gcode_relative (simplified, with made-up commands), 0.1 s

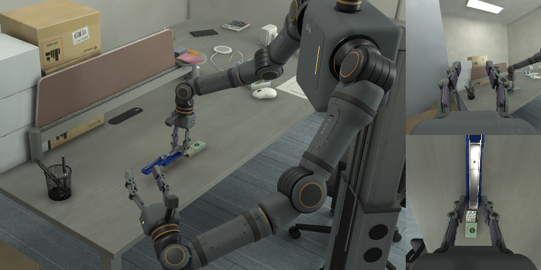R 400 -506 49, 9 10 -99, 72 -69 0, 33. L 574 204 408, 26 -87 41, -94 -32 -9, 56. Camera 640 1387 1196, -15 -86 -49, -99 14 4

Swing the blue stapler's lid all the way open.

T1 G91 G1 X-0.5 Y-0.3 Z-4.8 A0.0 B0.0 C0.0 S0.0
